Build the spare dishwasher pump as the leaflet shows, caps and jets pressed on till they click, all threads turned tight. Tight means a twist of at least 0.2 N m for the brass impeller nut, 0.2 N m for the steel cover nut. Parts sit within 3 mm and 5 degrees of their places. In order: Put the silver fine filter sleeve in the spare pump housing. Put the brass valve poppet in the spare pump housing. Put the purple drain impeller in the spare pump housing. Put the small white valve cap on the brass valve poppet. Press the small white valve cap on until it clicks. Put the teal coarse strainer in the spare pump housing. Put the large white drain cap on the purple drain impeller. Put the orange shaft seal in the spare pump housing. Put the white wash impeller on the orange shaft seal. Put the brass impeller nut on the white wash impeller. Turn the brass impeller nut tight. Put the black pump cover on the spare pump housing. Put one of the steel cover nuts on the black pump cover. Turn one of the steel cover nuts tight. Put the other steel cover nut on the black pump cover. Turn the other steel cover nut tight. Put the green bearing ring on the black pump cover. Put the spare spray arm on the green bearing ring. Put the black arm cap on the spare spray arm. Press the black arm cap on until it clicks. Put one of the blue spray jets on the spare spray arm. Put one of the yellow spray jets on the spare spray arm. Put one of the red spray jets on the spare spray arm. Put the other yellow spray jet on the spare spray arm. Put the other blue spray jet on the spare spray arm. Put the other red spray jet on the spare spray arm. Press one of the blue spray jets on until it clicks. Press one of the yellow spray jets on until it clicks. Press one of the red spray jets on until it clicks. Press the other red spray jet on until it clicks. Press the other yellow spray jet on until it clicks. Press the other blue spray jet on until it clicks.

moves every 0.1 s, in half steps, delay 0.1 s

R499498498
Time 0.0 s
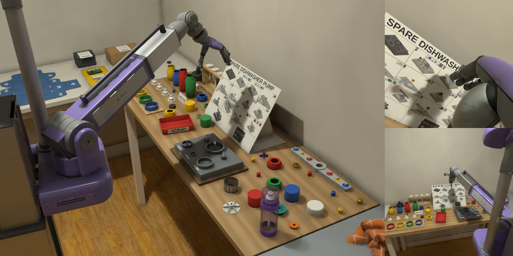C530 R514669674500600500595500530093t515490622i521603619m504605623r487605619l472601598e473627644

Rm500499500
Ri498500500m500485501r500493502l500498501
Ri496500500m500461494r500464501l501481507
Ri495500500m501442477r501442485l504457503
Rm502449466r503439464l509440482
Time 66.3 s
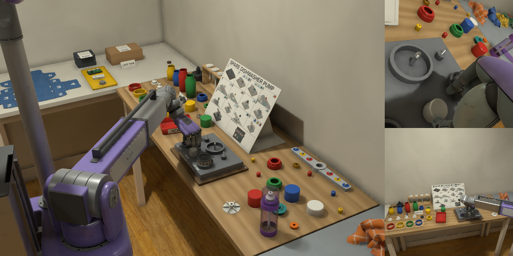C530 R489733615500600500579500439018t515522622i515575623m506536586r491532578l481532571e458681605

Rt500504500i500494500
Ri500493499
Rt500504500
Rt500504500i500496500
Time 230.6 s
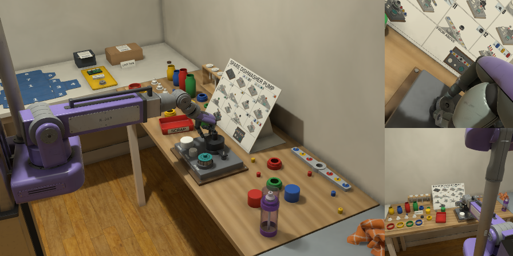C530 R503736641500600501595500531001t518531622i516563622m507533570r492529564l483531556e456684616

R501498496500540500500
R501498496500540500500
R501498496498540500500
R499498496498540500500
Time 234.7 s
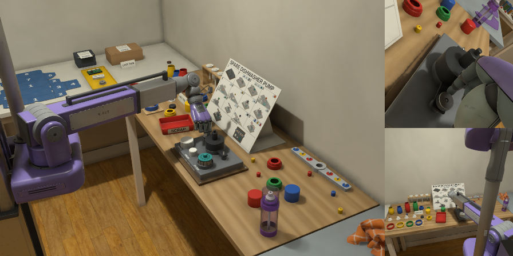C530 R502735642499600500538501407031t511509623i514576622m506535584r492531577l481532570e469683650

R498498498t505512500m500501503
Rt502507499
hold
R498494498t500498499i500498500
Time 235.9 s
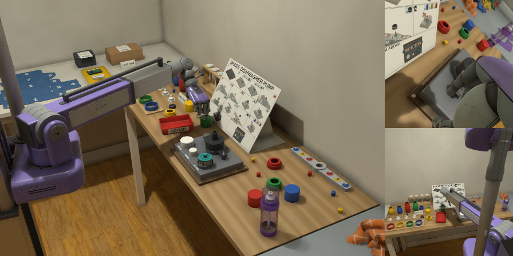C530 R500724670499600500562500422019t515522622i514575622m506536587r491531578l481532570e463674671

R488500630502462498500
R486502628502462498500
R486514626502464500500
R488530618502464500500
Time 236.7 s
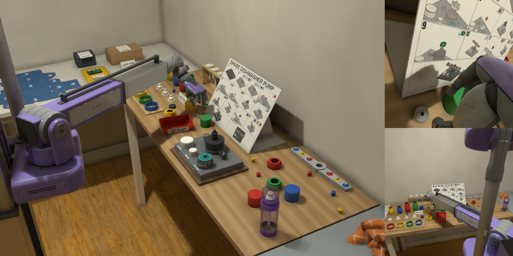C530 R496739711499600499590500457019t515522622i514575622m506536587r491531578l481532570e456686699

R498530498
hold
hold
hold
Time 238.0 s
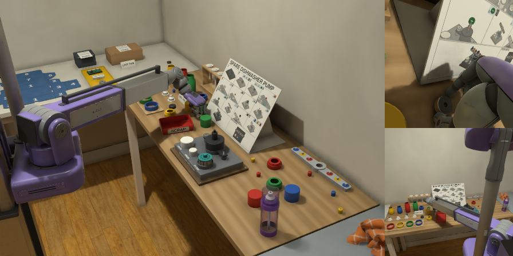C530 R496751712499600500591500458012t515529622i514574622m506536587r491531578l481532570e455697699

Rt500503500
Rt499503500
Rt499503500i499501500
Rt500503500
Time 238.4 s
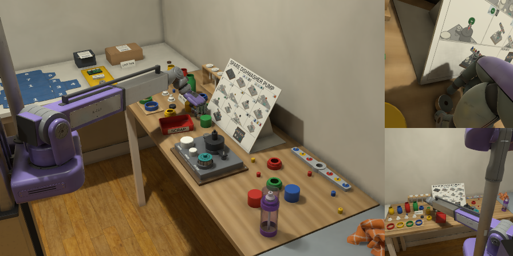C530 R496751712499600500591500458010t515532622i515578622m506536587r491531578l481532570e455697699

Rt500503500
Rt500503500
Rt500503500
hold
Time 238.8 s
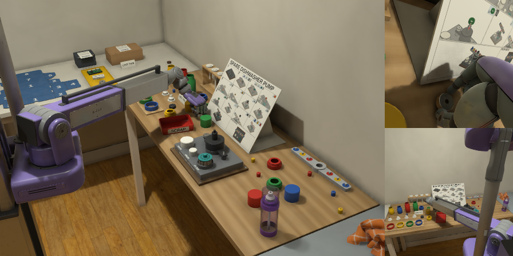C530 R496751712499600500591500458007t515535622i514579622m506536587r491531578l481532570e455696699

Rt500503500
R498498500
Rt500503500
Rt500503500
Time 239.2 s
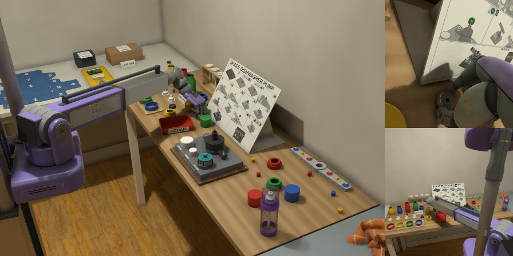C530 R496751712499600500591500458005t515538622i514579622m506536587r491531578l481532570e455697700

R500498498t500503500
Rt500503500
Rt500504500
hold
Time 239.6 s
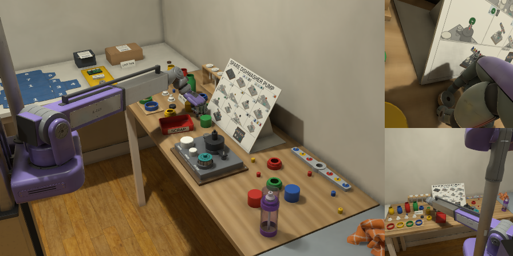C530 R496751712499600500591500458003t515539623i514579622m506537587r491531578l481532570e455697700

Rt500503499i500499500
Rt500504497i501494500m500499499r500500499
Rt500501498
Rt500492500i501496501
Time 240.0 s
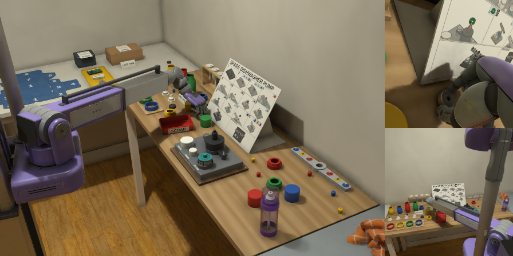C530 R496751712499600500591500458002t515540622i514577622m506537587r491531578l481532570e455697700

R498496498t499484500r500500501
Rt500484500m500500501
Ri500498500
hold
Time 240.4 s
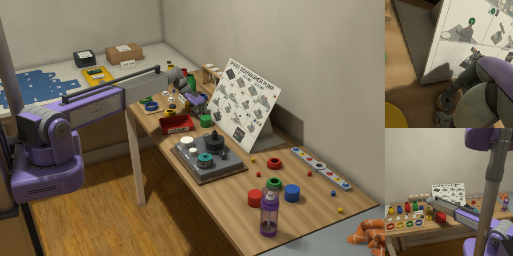C530 R496751712499600500591500458015t515525622i515575623m506536587r491531578l481532570e455697700

Ri500499500r500500499
hold
hold
R500482498
R500466498
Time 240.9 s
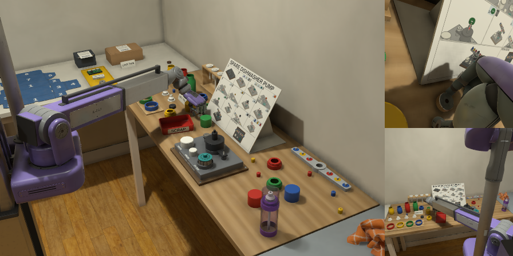C530 R496750712499600500591500458018t515522622i515574623m507536587r491531578l481532570e455696700

R500460498
R498466498
R498478498
hold
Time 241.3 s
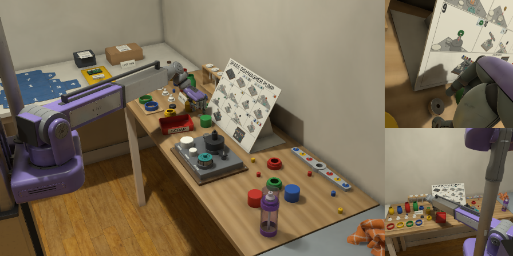C530 R496743712499600500591500458018t515522622i515574623m507536587r491531578l481532570e455690699

hold
R500498498
hold
R501502496502506500500
R503508497500516500500
R505514495500522500500
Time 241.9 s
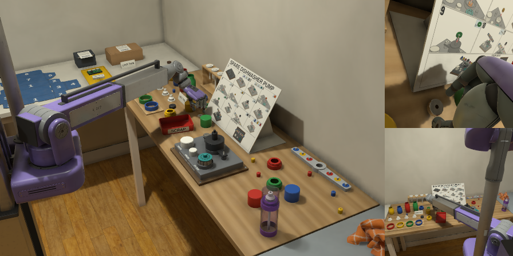C530 R496744712499600500589501455018t515522622i515574623m507536587r491531578l481532570e456691700

R507516497500524500500
R505520495500518500500t500504500i500498500
R503526497500510500500t500505500i500496500
R500524498t500505500
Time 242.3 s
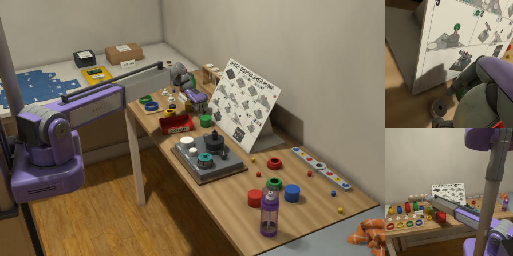C530 R497748712499600500582501443016t515524622i515573623m507536587r491531578l481532570e459695703

Rt500504500i500496500
Rt500504500i500496500
Rt500504500i500496500
R498498498t499504500i500496500
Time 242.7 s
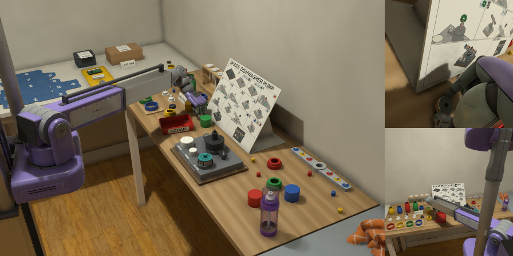C530 R498751712499600500582501442008t515528622i515568623m506536587r491531578l481532570e459697704

Rt500502499i500498500
Rt500506498i501493499m500500498r500499498l501500499
Rt501510496i501489498m500498496r500499496l502499496
Rt501511497i502488498m500498496r500499496
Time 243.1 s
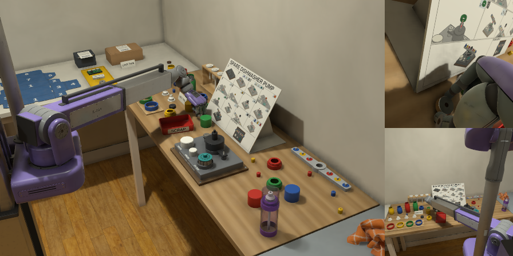C530 R497751712499600500582501442006t515530622i515567623m507536586r491531577l482532569e459697704

Rt501511497m500498496r500499496l502500496
Rm500498496r500499496l502500496
Rm500498496r500499496l501500496
Rt501512496m500499496r500499496l501499496
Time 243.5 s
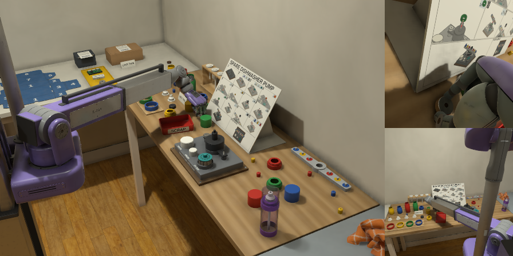C530 R497751712499600500582501442004t515530622i516565623m507533581r492530573l484531564e459697704

R498492498t501514495i501488497m500499496r500499496l500499496
R498470498t502516495i502487497m500499496r500499496
R500444498500498500500i502486497m500499496r500499496l500500498
R501422494500484500500i502485497m500499496r500500496l500501498
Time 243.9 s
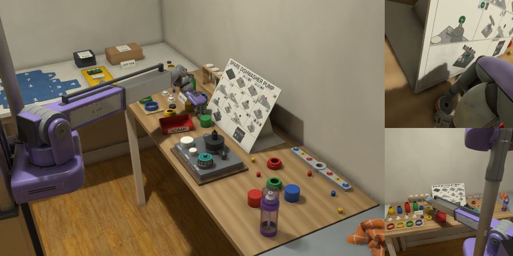C530 R497747712499600500582501443003t516531622i516566623m507532576r492528568l483530559e459692703

R505410489500470500500t501514495m500500497r500500496
R513404476500458500500
R525402460502454500500m500501498r500500497
R535414442502454500500
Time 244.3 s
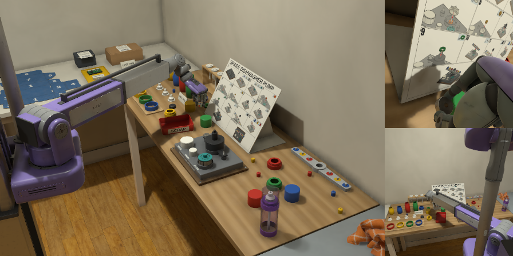C530 R500730709499600500593501462003t516530622i515564623m507532573r492528565l483531557e459676693

R543428428500454500500
R551446417500452500500i502487497m500500498r500501498
R555458410502452498500
R552468405502452498500
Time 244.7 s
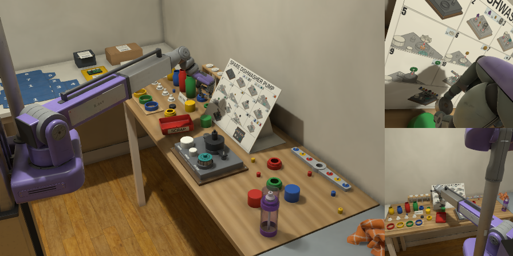C530 R509716694498600500600502495003t516530622i515565623m507532571r492529564l483531557e466666670

R547472400500452498500
R543478397500454500500
R537484396500454500500
R532488392500452500500
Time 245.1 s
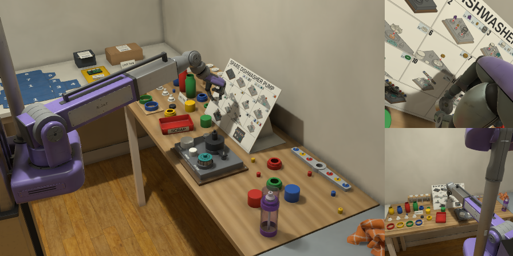C530 R519711674498600500596502528003t516530622i515565623m507532570r492529564l483531557e475663644

R527494389500452500500
R521500388500452500500
R515506387500452500500
R507512387500452500500
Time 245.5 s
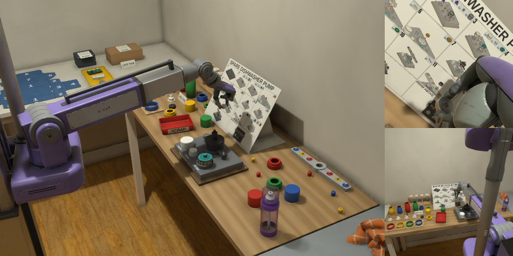C530 R524711652499600500582501558003t516530622i515565623m507532570r492529564l483531557e482663619

R502518388500452500500
R496522390500452500500
R489526393500452500500
R485532394500452500500
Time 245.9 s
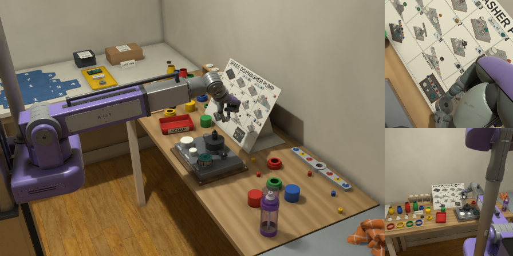C530 R524715630499600500557501582003t516530622i515565623m507532570r492529564l483531557e488667595

R484538398500454500500
R483544408500456500500
R486550423498460500500
R490548451498474502500
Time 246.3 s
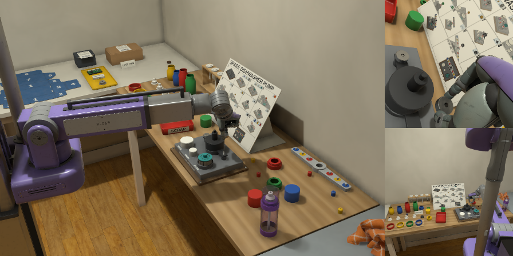C530 R521724610500600501529499596003t516530622i515565623m507532570r492529564l483531557e492675578

R495544476
R497526493t499515495i502485497
hold
hold
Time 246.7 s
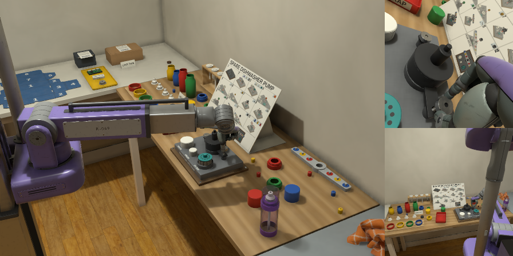C530 R520731606499600500521501598003t515530622i515565623m507532570r492529564l483531557e493680576

hold
hold
hold
R498498502
Rt502515495i502487497
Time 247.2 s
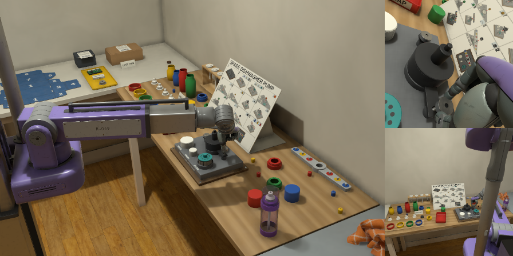C530 R520731606499600499521501598003t515530622i515564623m507532570r492529564l483531557e493680576

hold
hold
hold
R494502499500500498500
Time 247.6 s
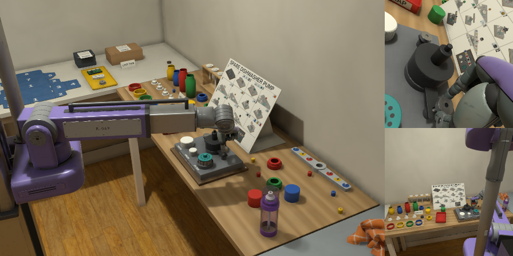C530 R520731606499600499521501598003t515530622i515565623m507532570r492529564l483531557e493680576

R494504499
R496504499500500498500
R498504498
R498504498
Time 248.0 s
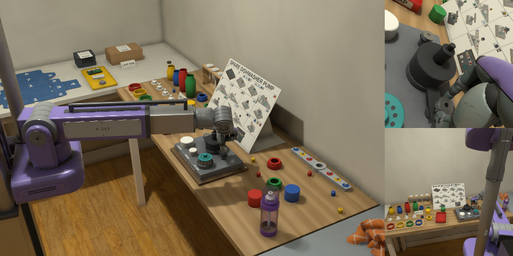C530 R519733606500600500521500598003t515530622i515565623m507532570r492529564l483531557e492681576

R498504498
R498504500
R498506500
R498506500
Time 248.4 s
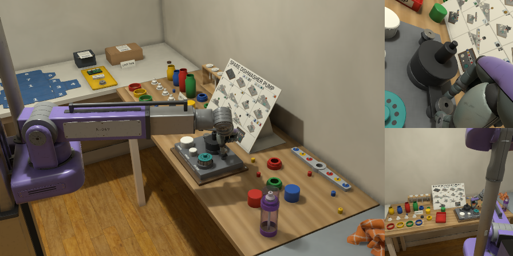C530 R519734606500600500521500598003t515530622i515565623m507532570r492529564l483531557e492682576

R498504498
R498504498
hold
hold
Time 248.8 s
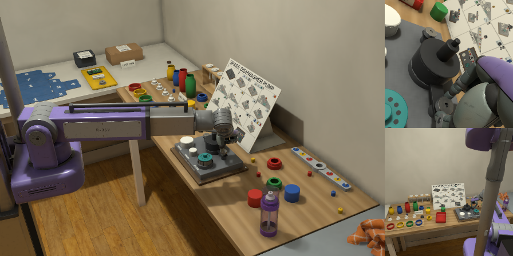C530 R519735606500600500521500598003t515530622i515565623m507532570r492529564l483531557e492683576

R500500500500520500500t501516494i502484496
R500500500500544500500t502517494i503483496
R498500500498574500500t502518494
R498500500498594500500
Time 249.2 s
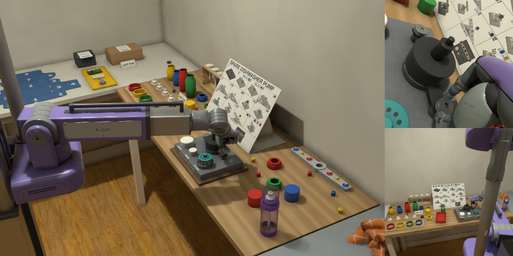C530 R519735606499600499547501588003t515530622i516565623m507532570r492529564l483531557e485683577

R498500500498606500500
R498500500498606500500
R500500500498608498500
R500500500498608498500
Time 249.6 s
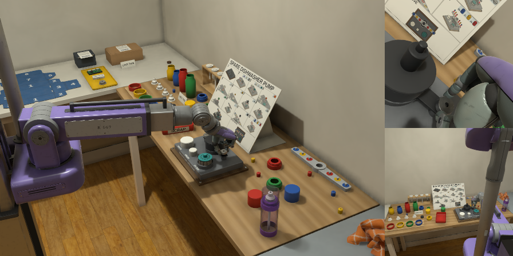C530 R519735606498600499595502533003t515531622i516565623m507532570r492529564l483531557e471682588

R500500500498606500500
R500500500498604500500t503513496i501487497
R500500498496588499500t501504499i500495499r500500499
R500500498496562499500t500499500i500501500r500500501
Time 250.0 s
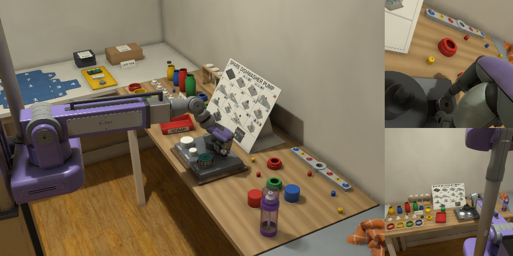C530 R519735606498600500593502465003t515530622i516566623m507532570r492529564l483531557e469682603

R500502498498516500500r499500500
R498506498500472498500t500499500i500501500r500500499
R498504498502434498500r500500499
R498500498502412500500t500497500i500503501
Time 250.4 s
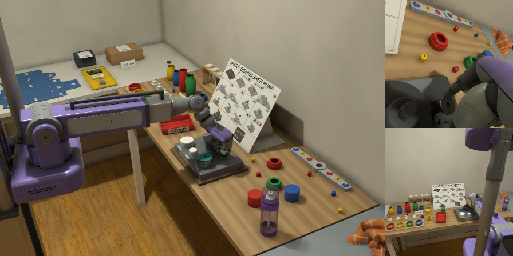C530 R519736606499600500597501475006t514528622i516567623m507532570r492529564l483531557e468683601

R499498496502400500500t501495500i500505500m500500504r500500503l500500503
R499498496502396498500m500501506r499501507l500499506
R501498496502396498500i499502500m500503512r499501505l500501509
R500496498502398498500t500499500m500503508r499500503l500501505
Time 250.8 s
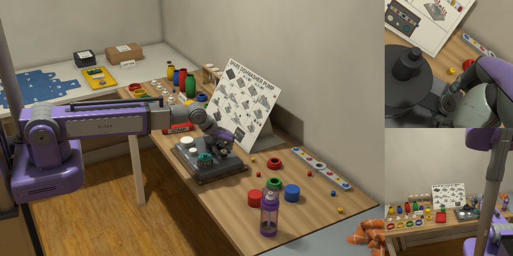C530 R519736606499600499590502544013t515524622i516572623m507533576r492529570l483530562e472683586

R500496498502398498500m500501504r500501503l500501503
R500496498504396501500t500502500i500494499m499502507r500502507l500501507
R502498498504394501500t500505500i500491499
R502498498504398501500i500493499l500501505
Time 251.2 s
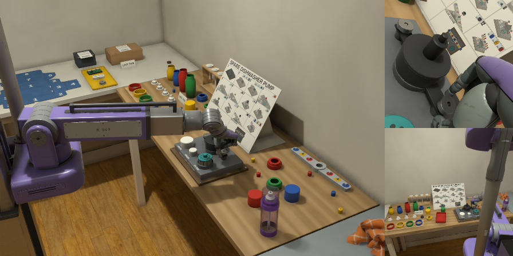C530 R519736606499600499539501592011t515525622i515567623m506536585r492531577l482532569e487684577

R500496498502416500500t500504500i499500500
R498496500502438502500t500504500i500503500
R496496499502466502500t500501500
Rt500505499i501496500m500500499r500499499
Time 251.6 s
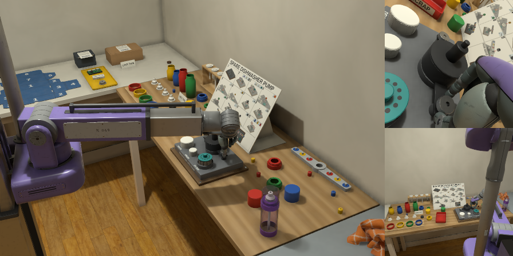C530 R519736606499600500495500600009t515528622i515568623m506536587r492532579l482532570e500684576

R498498498500498500500t501511496i502488498m501498496r500499496l501500497
Rt501518493i502482496l502499496
Rt501514495i502486497m500498496r500499496
R498498500500510500500t501515495i502485497m500498496r500499496l502499496
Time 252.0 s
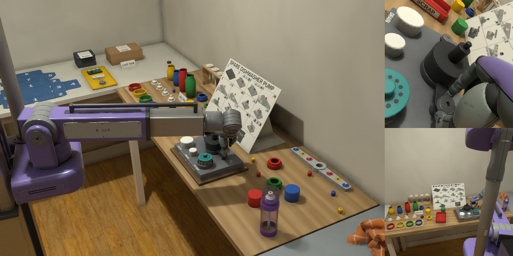C530 R519736606499600500494500600004t516531621i515565623m507534583r492531575l483531567e500684576

R498498500500530500500m500498496r500499496l501499496
R498498500500556500500m500499496r500499496l501499496
R498498500500580500500t502516494i502485496m500499496r500499496l501499496
R498498498498594500500t503518494i502485496m500499496r500499496
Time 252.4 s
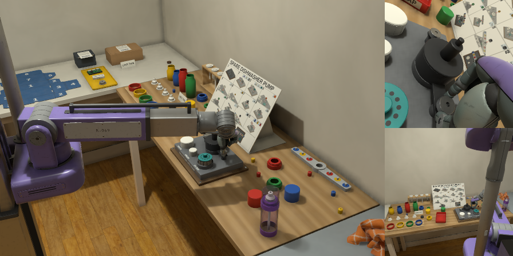C530 R519736606499600500529500596003t514530622i516564623m506533578r492529571l484530562e490684576

R498498498498600500500m500499496r500499496l500500497
R498498500498604500500i502484496m500499496r500499496
R498498500498604498500
R498498500498602498500m500500497r500500496l500501499
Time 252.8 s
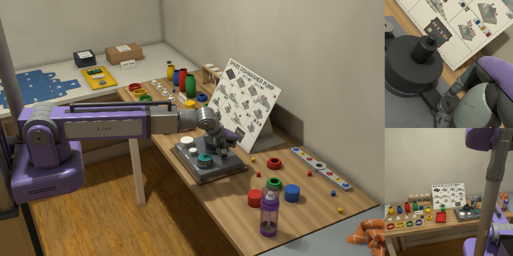C530 R519736606498600500585502553002t514531622i515565623m507532574r492528567l483530559e474683583

R500498500498602498500
R500498500498602500500
R500498500498602500500t504516494m500501498r499500497l501501499
R500498498496592499500t502508497i501491498m500500499r500500499
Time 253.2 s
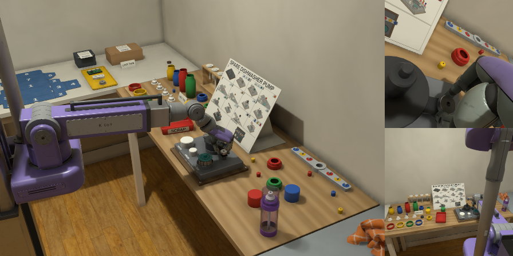C530 R519736606498600501599502485002t514531622i515565623m507532572r492528565l483531557e468683598

R500498498496574499500t501500500i501500500m500500501r500500501l500500501
Rt500499500i500501500l500499501
R498498498498492500500i500501500
R498498498500450500500t501500500i499501500
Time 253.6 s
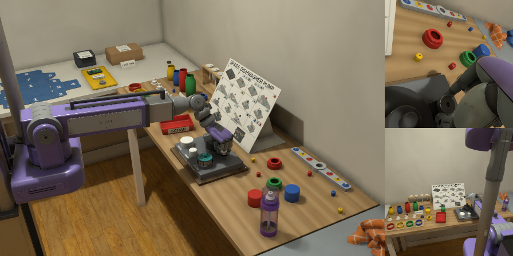C530 R519736606499600500591501458006t513529622i516567623m507532572r492528566l483530557e469683605

R498498498500420500500i500501500
R498498498502404500500t500496500i500504500
R498498498502398500500i500504500
R501498496502398498500l500500501
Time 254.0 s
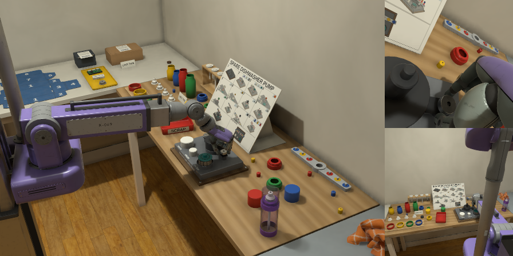C530 R519736606498600500598502518010t514526622i515570623m507532573r492528566l483530557e469683591

R501498496502398498500t501497500i500501500m500501503r500500503l500500505
R500498498502398500500t501498500m500502510
R500498500502396500500r499502508l500501509
R500498500504396501500t500505500m499503511r499503509l500502510
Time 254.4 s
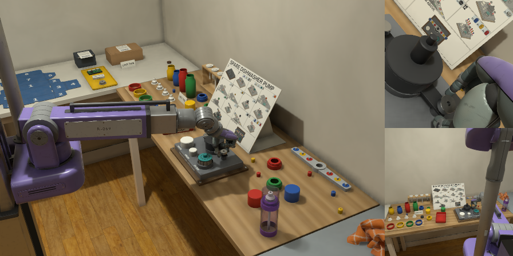C530 R519736606499600499562502578014t515524622i515572623m507534580r492529570l483530563e480683579

R500496498504396501500i499498500
R500496498504408501500t500505500
R500498498502426500500t500504500i500497500m500501501r500500501l500501502
R500498498502452500500t500499500i500496500
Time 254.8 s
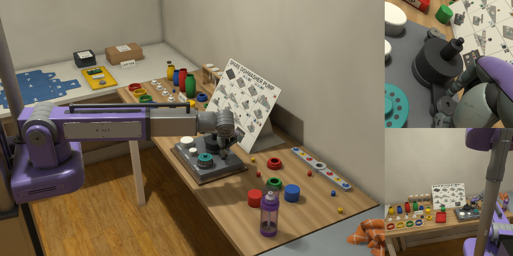C530 R519736606500600500504500600009t515528622i515570623m506536587r491532578l482532570e497684576

R500498500502478502500t500499500
Ri500496500
R498498500500498502500i501495500
Ri500498500
